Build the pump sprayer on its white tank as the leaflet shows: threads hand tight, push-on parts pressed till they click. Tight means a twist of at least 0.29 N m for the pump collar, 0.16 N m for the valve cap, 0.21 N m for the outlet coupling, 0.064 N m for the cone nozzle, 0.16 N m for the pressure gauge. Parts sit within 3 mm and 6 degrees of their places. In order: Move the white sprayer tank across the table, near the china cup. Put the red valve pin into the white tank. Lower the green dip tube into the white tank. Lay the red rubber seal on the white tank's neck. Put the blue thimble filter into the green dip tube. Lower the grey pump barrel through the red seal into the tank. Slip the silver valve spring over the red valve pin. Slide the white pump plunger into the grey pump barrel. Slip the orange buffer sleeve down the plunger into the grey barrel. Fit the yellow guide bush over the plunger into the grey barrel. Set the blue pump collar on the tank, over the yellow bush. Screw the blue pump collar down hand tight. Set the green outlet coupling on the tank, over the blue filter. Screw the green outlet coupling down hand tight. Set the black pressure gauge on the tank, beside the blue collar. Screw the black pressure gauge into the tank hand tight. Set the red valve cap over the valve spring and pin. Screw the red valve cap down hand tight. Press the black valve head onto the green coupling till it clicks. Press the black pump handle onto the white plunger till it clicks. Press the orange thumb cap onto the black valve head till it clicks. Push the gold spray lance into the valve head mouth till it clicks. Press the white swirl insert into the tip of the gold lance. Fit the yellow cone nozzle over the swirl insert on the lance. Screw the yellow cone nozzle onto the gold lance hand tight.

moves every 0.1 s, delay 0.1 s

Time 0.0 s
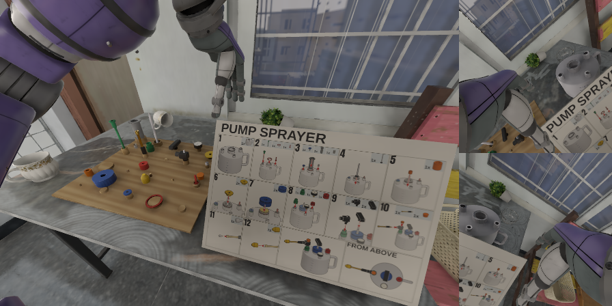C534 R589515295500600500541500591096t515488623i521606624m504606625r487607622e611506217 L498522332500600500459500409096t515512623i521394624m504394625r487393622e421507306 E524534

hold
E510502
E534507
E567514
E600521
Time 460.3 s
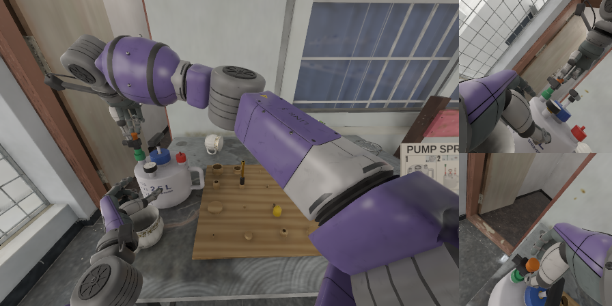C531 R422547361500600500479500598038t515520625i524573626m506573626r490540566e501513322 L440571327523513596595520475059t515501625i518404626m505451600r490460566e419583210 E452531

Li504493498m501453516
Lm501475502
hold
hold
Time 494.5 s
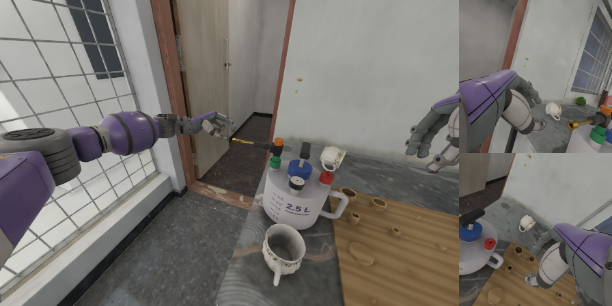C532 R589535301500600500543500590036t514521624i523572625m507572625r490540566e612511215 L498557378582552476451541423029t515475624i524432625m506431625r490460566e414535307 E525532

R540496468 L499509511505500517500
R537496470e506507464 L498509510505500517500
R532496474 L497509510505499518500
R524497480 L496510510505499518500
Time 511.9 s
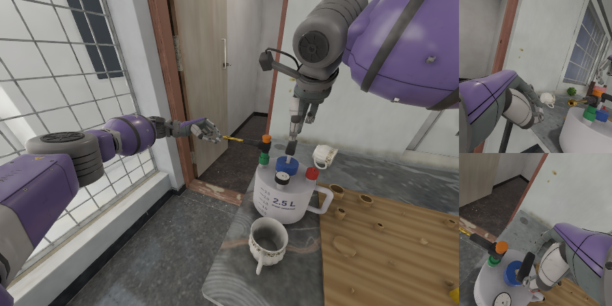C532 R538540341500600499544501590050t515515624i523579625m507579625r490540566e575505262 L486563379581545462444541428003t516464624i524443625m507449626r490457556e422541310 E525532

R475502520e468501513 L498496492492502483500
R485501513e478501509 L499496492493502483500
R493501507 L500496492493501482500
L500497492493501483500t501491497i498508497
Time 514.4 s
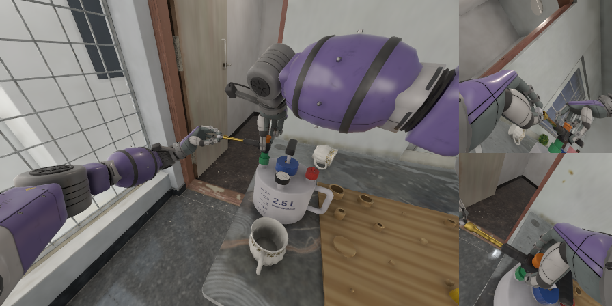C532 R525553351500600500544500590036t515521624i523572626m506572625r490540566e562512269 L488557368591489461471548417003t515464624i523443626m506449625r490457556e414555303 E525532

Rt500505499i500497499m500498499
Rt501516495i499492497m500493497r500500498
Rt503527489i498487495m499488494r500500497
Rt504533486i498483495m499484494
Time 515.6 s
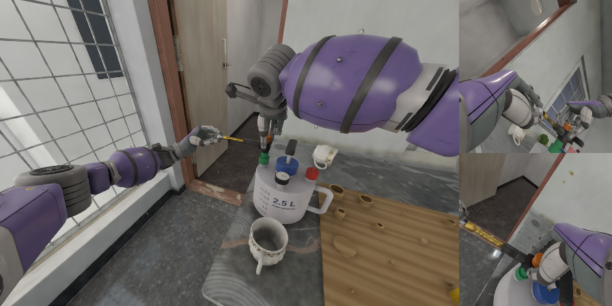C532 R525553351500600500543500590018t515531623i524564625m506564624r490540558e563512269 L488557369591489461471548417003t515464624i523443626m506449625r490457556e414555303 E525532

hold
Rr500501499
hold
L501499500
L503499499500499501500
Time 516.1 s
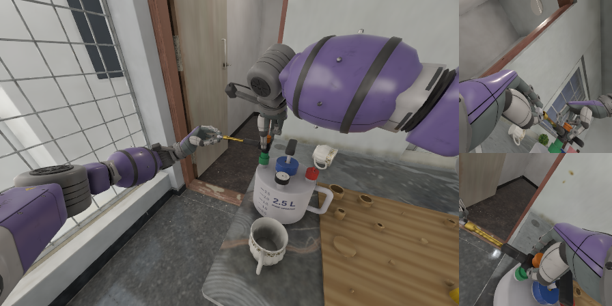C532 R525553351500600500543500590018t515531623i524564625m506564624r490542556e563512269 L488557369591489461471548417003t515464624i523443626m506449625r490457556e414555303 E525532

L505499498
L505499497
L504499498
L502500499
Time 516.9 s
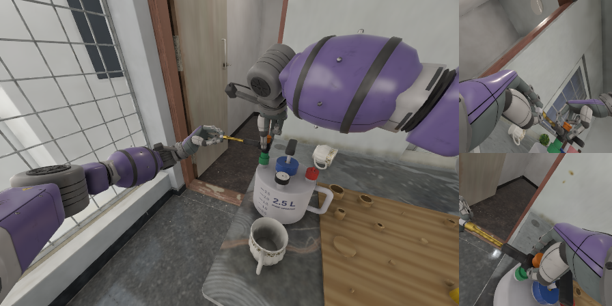C532 R525553351500600500543500590018t515531623i524564625m506564624r490542556e563512269 L491556368592489462471548417003t515464624i523443626m506449625r490457556e413554303 E525532

L503500499
L503500499
R499500501 L504500498t502492497i499507497
Lt502490497i499508497
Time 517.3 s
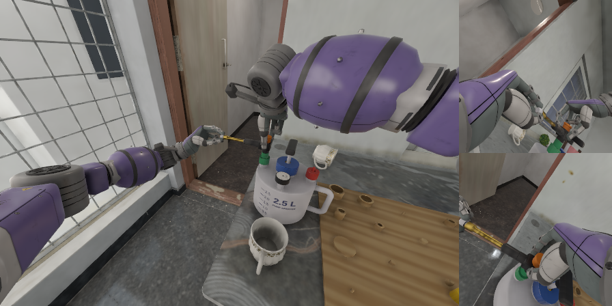C532 R526553351500600500544500590018t515531623i524564625m506564624r490543555e563512269 L491556368592489462472548417003t515465624i523443626m506450624r490457556e413554303 E525532

Lt502489497
Lm500500501
hold
Lt502487496i497509497m500502500
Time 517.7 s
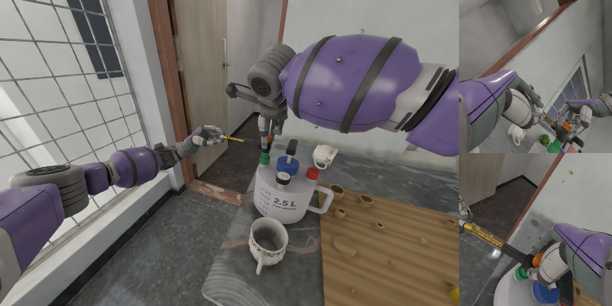C532 R526553351500600500544500590018t515531623i524564625m506564624r490543555e563512269 L491556367592489462472548417003t515464624i524444625m506450625r490457556e413554303 E525532

Lt503482493i497511495m499504498
Lt503481493i497512495
Lt503480492i498513494m500505498
L502500499t503484494i498513495m500503499
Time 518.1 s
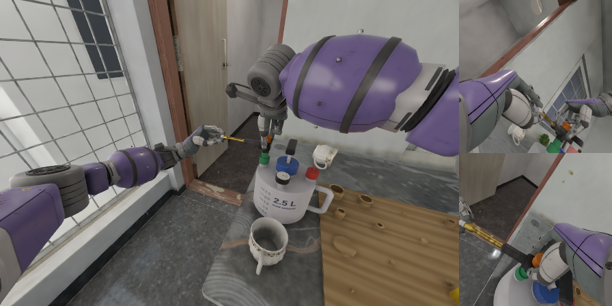C532 R526553351500600500544500590018t515531623i524564625m506564624r490543555e562512269 L492556367592489462472548417001t515463624i523443625m506450624r490457556e413554303 E525532

Lt503482494i497514495
L502500499t504482493i496514494m500503499
Lt503486496i497511496m500502500
Lt501496499i499504499m500501500
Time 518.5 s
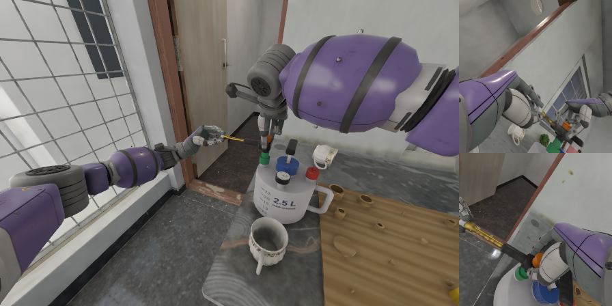C532 R526553351500600500544500590018t515531623i524564625m506564624r490543555e562512269 L492556367592489462472548417000t514462623i524443626m506451624r490457556e413554303 E525532

R499500499 L501500499t500501500i501500500m500499500
Lt500501500i500499500
L501500500t500502499i500498499m500497499
R499500500 Lt500502499i500498499m500496500
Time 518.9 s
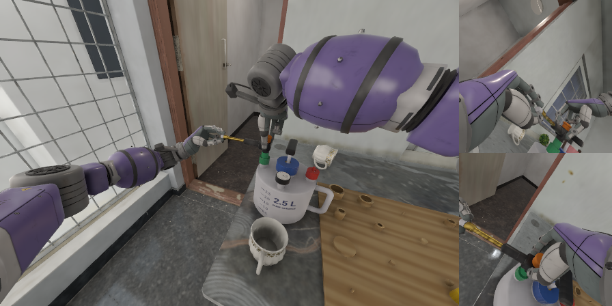C532 R526553351500600500544500590018t515531623i524564625m506564624r490543555e563512269 L492556367592489462471548417004t514465624i525441626m506451624r490457556e413554303 E525532

L500500500t500506500i500495500m500490501r500501501
Lt501509501i499494500m500487501r500501505
Rt505532486 Lt501506501m500489501
Lt501502501r500501506
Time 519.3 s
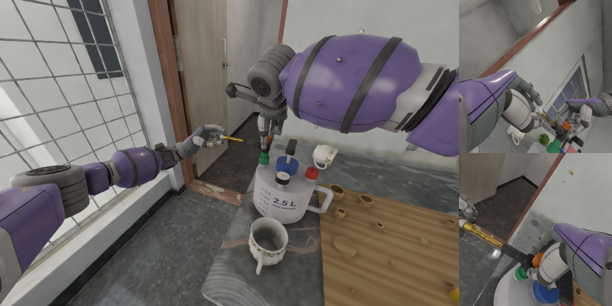C532 R526553351500600500544500590018t515531623i524564625m507564624r490543555e563512269 L492556367592489462471548417019t515472624i524436625m506439625r490458559e413554303 E525532

Lt500498500r500501505
L499500500t500498500
L496499502502502502500r500501502
L493499503503504504500
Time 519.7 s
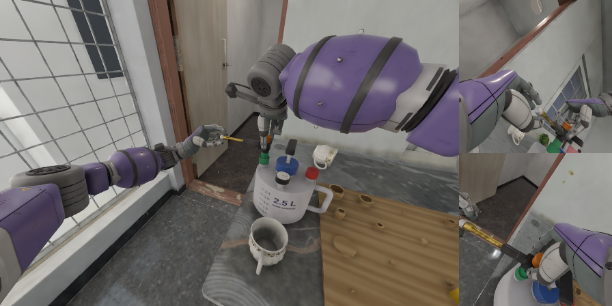C532 R526553351500600500543500590018t515531623i524564625m507564624r490543555e563512269 L491556367592491461470549418021t515471624i524435625m506436625r490460565e414554303 E525532

L492499504502504505500
L492499503502504505500
L495499502
hold
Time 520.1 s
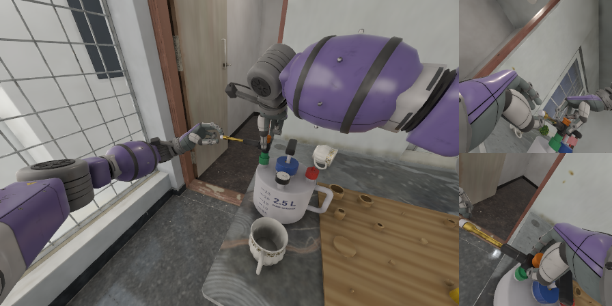C532 R526553351500600500543500590018t515531623i524564625m507564624r490543555e563512269 L488556368590498456463549421021t515471624i524435625m506436625r490460566e415552305 E525532

hold
Lt500497500i500502500m500502500
Lt500495500i500504500m500505500
Li500504500
Lt500496500i500504500m500505500
Lt500496500i500504500m500505500
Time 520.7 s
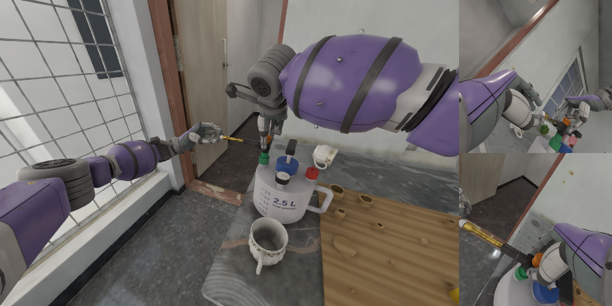C532 R526553351500600500543500590018t515531623i524564625m507564624r490543555e563512269 L488556369590498456463549421013t515467624i524438625m506440625r490460566e415552305 E525532

Lt500496500i500504500m500505500
Lt500496500i500505500m500505500
Lt500496500i500505500m500505500
Lt500496500i500505500m500504500
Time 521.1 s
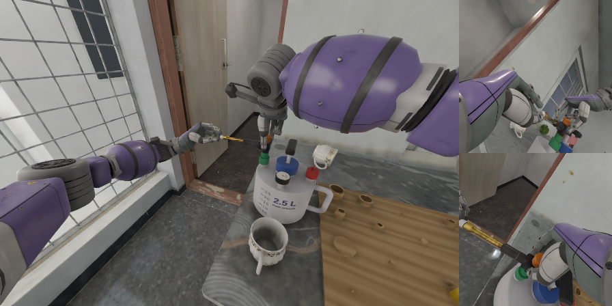C532 R526553351500600500543500590018t515531623i524564625m507564624r490543555e563512269 L488556369590498456463549421002t515462624i524444625m506446625r490460566e415552305 E525532

Lt500496500i500505500
Lt500494498i499503499m500503498
L500500499t501483493i497508496m499509495r500499498
L501500498t503472486i496513494m499514492r500500497
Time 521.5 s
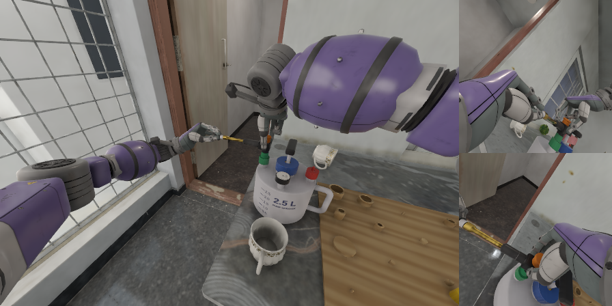C532 R526553351500600500543500590018t515531623i524564625m507564624r490543555e563512269 L488556369590498456463549421000t515459624i524449625m506449625r490460566e415552305 E525532

R498500501 L503500498t502480491i498510496m499510495
R497500502 L504500498t501489496i499506498m500505498r500500497
R495500502 L505500497t501497499i499503499m501502500r500500497
R494500502 L506500496
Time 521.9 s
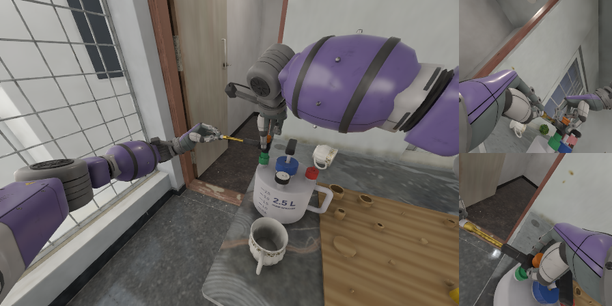C532 R525553351500600500544500590018t515531623i524563625m506564624r490543555e562512270 L489556368590498456463549421000t515455623i524449625m505452624r490460562e414552304 E525532

L507500497r500499498
R494500501 Lr500499500
Lr500499502
hold
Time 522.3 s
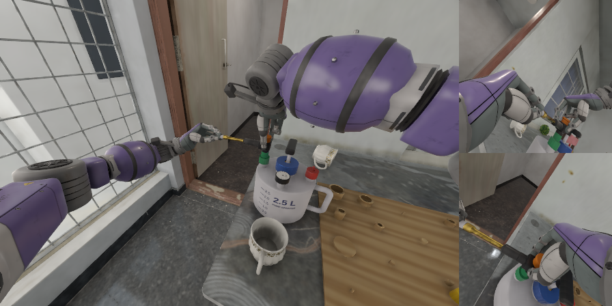C532 R525553351501600500544500590018t514531623i523563625m506564624r490543555e561512270 L489556368590498457463549421000t516456623i524449625m506452624r490459560e414552304 E525532

Lr500500502
Rt508532486 L507500496
R493500501 L508500496
L509500496
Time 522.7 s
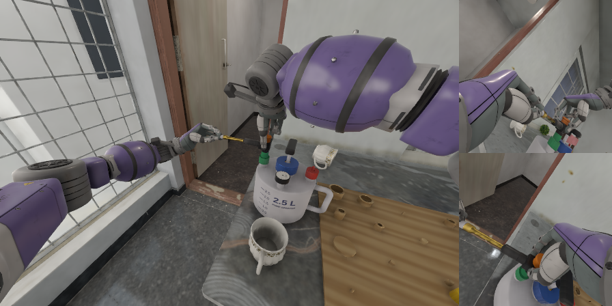C532 R525553351501600500544500590018t514531623i523563625m506564624r490543555e561512270 L489556368590498457463549421000t516456623i524449625m506452624r490459562e414552304 E525532

hold
L509500496
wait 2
L510500495
R492500502 L511500495
hold
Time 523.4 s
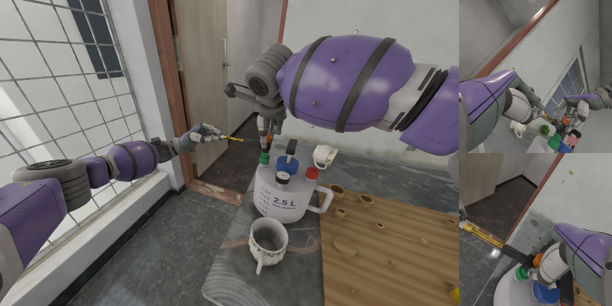C532 R526553351501600500545500589018t514531623i523563625m506564624r490543555e561512270 L489556368590498457463549421000t516456623i524449625m506452624r490459562e414552304 E525532

R492500501t505532486
R494500500e499496499 L506500497
R496500499 L503501498
R498500498 L499501500
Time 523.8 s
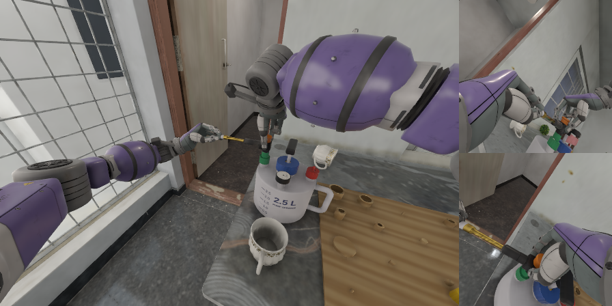C532 R525553351501600500544500590018t513531623i523563625m506564624r490543555e561512270 L489556368590498456463549421000t516456623i524449625m506452625r490459562e414552304 E525532

R500500498 L497501502
R500500498 L497500502t500494498m500502499
Lt500493497m500502498
Lt500492497i499504498m500503498r500500499
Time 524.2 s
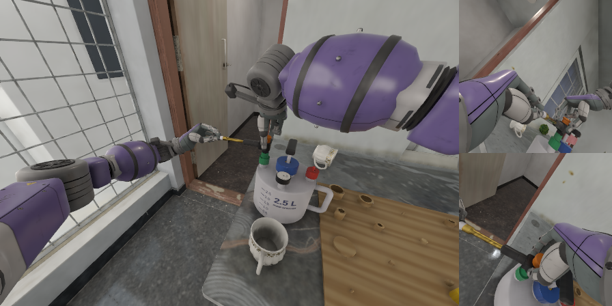C532 R525553351500600500543500590018t514531623i524563625m507564624r490543555e562512269 L488556368590498456463549421000t516457623i524449625m506451625r490459562e415552305 E525532

Lt500491497i499505498
Lt501491497m500504498
Lt500496498i499500499m500499499r500500501
Lt500507500i500493500m500490500r500501503
Lt499515501i501487501m500485501r500501504
Lm500486501
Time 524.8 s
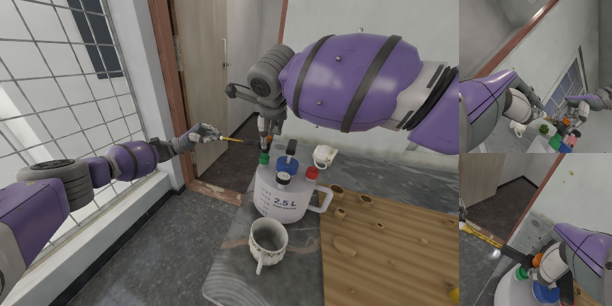C532 R525553351500600500543500590018t514531623i524563625m507564624r490543555e562512269 L488556368590498456463549421000t516457623i524447625m506448624r490459563e415552305 E525532

Li500493500
Lt500504500
hold
hold
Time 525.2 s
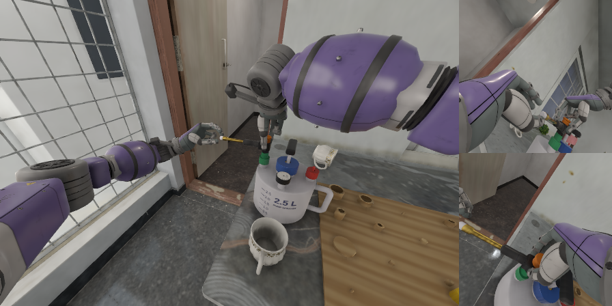C532 R525553351500600500543500590018t514531623i524563625m507564624r490543555e562512269 L488556368590498456463549421021t515471624i524435625m506435625r490460565e415552305 E525532

L502499497i500499500
L505499495
L507500495
L507500496e498497500
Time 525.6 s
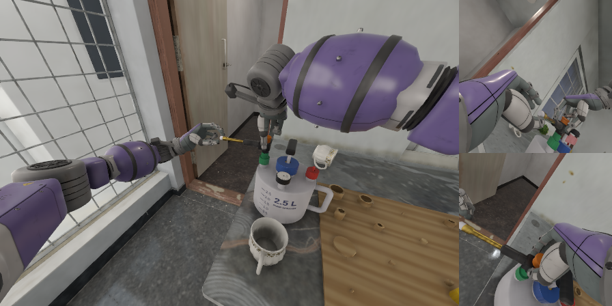C532 R525553351500600500543500590018t514531623i524563625m507564624r490543555e562512269 L490556367590498456463549421022t515472624i524434625m506434625r490460565e414552304 E525532

L505500497
hold
L500500500
hold
Lt500498500i500502500m500502500
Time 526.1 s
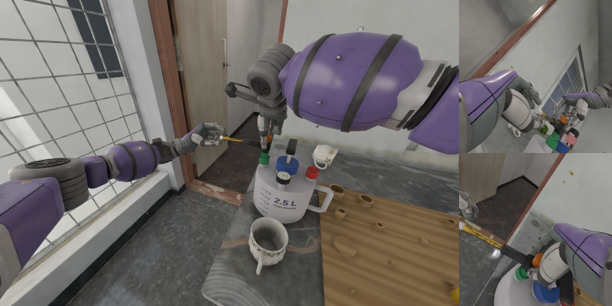C532 R525553351500600500543500590018t514531623i524563625m507564624r490543555e562511269 L491556366590498456463549421022t515472624i524434625m506434625r490460565e414551304 E525532

Lt500496500i500504500m500505500
Lt500496500i500504500
Lt500496500i500505500m500505500
Lt500497500i500505500m500505500
Lt500496500i500505500m500505500
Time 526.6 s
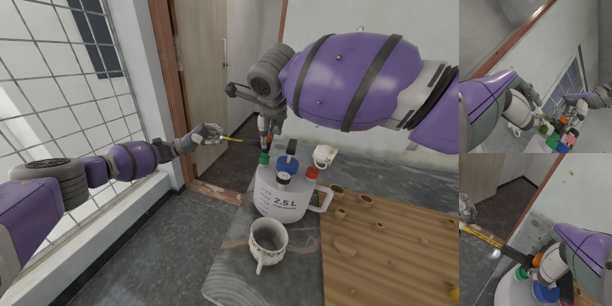C532 R525553351500600500543500590018t514531623i524563625m507564624r490543555e562511269 L491556366590498456463549421013t515468624i524440625m506440625r490460565e414551304 E525532

Lt500501500i500505500m500505500
Li500505500m500505500
Li499501500m500505500
Lt500495499i499502499m500501499
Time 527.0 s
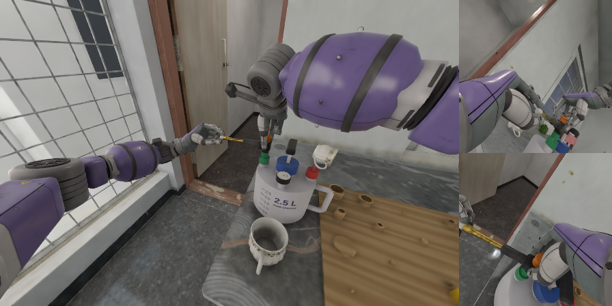C532 R525553351500600500543500590018t514531623i524563625m507564624r490543555e562511269 L491556366590498456463549421008t515468624i524444626m506446626r490460565e414551304 E525532

Lt501488497i499504498m500502498r500500498
R501500500 Lt501484496i499506498m500504497r500500497
L499500501t501489497i499505498
L498500501i498506498r500500497
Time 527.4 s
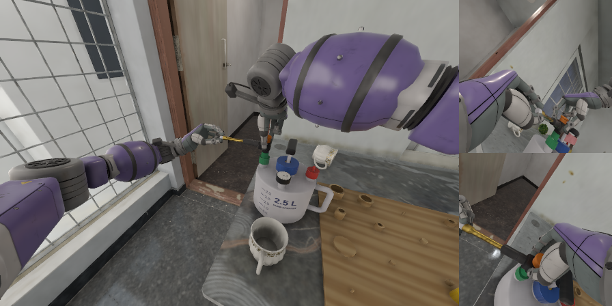C532 R525553351500600500543500590018t514531623i524563625m507564624r490543555e563511269 L491556366590498456463549421005t515465624i524445625m507446625r490460563e414551304 E525532

R501500500t503532486m499486494 L498500501r500500497
L497500501t501489497i498507498m499506497
R502500500 Lt501487496i498508497m499507496r500499497
Lt501486495i498509496m499508496
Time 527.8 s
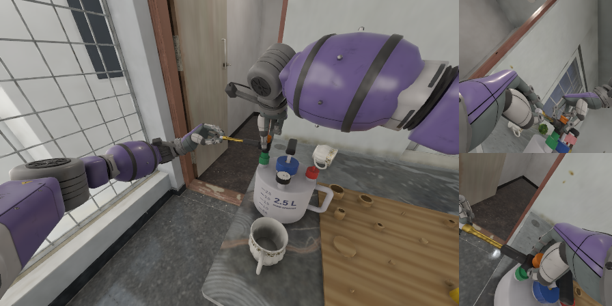C532 R525553351500600500543500590018t514531623i524563625m507564624r490543555e563511269 L491556366590498456462549421005t515465624i524445626m506446625r490460560e414551304 E525532

Lr500499497
Lr500499498
Rt502525490i498488496m499489495 Lt501489497i499506498m500505498
R501500500t500509498i499496499m500496499 L499500501t500496499i500502499m500502499r500500501
R500500500500501500500t500499500i500501500m500501500 L500500500t500501500i500499500m500499500
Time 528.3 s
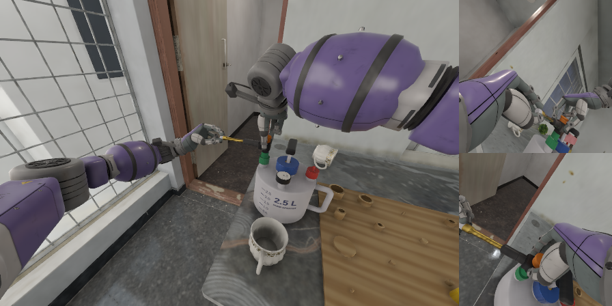C532 R525553351500600500543500590018t514531623i524563625m507564624r490543555e563512269 L491556366590498456463549421005t515465624i524445625m506446625r490458557e414551304 E525532

Rt500499500i500501500m500501500 L501500500t500501500i500499500m500498500
R500500500500499500500t500499500i500502500m500502500 Lt500502500i499498500m500497500
Rt500498500i500502500m500502500 Lt500502500i500498500m500497500
R500500500500500500500t500493500i500506500m500505500r500499502 Lt500505500i500493500m500493500r500501502
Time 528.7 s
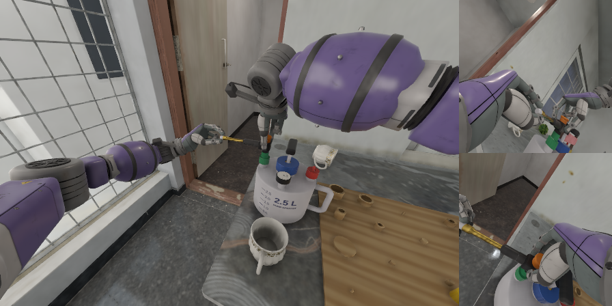C532 R525553351500600500543500590024t514528624i524566625m507567625r490543555e563512269 L491556366590498456463549421010t515468624i523442625m506443625r490458558e414551304 E525532

Rt501493500m500505500r500499505 Lt500507500i500490500m500489500r500501505
Rr500498507 Lt500505500i500492500r500501506
Rr500498506 Lr500501505
Ri500501500r500499505
